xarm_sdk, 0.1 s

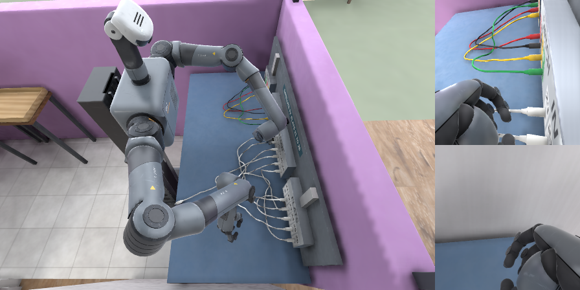R 379 -436 130, 39 -17 -90, -54 -84 -8, 6, tips 17 31 108, 25 62 109, 6 44 75, -13 40 66. L 565 12 91, 41 -7 -91, 47 -84 28, 7, tips 18 -30 108, 25 -63 109, 6 -44 75, -13 -40 66. Base. Camera 333 -569 984, -3 53 -85, 100 -1 -4
right.set_servo_cartesian([379.1, -436.4, 129.6, -175.0, -24.8, -35.0])
right.set_gripper_position(53)
right.move_thumb(17.3, 30.6, 107.7)
right.move_index(25.3, 62.1, 108.8)
right.move_middle(5.6, 44.1, 74.7)
right.move_ring(-13.1, 39.9, 66.2)
left.set_servo_cartesian([564.7, 12.5, 90.8, 163.1, -18.0, 34.5])
left.set_gripper_position(59)
left.move_thumb(17.9, -30.2, 107.7)
left.move_index(25.4, -63.1, 108.7)
left.move_middle(5.6, -43.7, 74.6)
left.move_ring(-13.1, -40.1, 65.8)
base.move(0.0, 0.0, 0.0)

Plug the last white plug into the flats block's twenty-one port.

right.set_servo_cartesian([349.4, -414.7, 123.4, -174.9, -24.5, -53.1])
right.set_gripper_position(51)
right.move_thumb(17.2, 30.3, 107.6)
right.move_index(25.1, 62.6, 108.5)
right.move_middle(5.6, 43.5, 74.1)
right.move_ring(-13.3, 39.7, 66.0)
left.set_servo_cartesian([534.9, 48.3, 108.4, 165.0, -18.8, 24.1])
left.move_thumb(18.0, -29.5, 108.0)
left.move_index(25.0, -62.6, 108.3)
left.move_middle(5.6, -43.7, 75.3)
left.move_ring(-13.4, -40.1, 66.1)
base.move(0.2, 0.0, 0.0)
